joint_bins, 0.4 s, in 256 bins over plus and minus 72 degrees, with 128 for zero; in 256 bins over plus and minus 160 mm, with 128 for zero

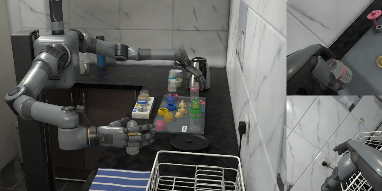R joints -28 63 44 72 149 -48 8, 434 -700 265, 75 66 1, 66 -75 0, 96, tips 17 -13 122, 29 106 123, 6 107 125, -18 107 121. L joints 60 34 -37 45 66 -56 -14, 783 264 88, 0 0 -100, -91 42 0, 72, tips 16 -2 124, 28 -90 125, 6 -91 125, -13 -40 67. Torso joints 719. Base. Camera 427 -1777 727, 2 95 -32, 100 -3 -1

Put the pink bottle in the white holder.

128 128 128 128 128 128 128 255 128 128 128 128 128 128 128 128 128 128 128 128 128 128 128 128 128 128 128 167 128 124 128 128 131 128 128 133 128 128 128 128 128 128 128 128
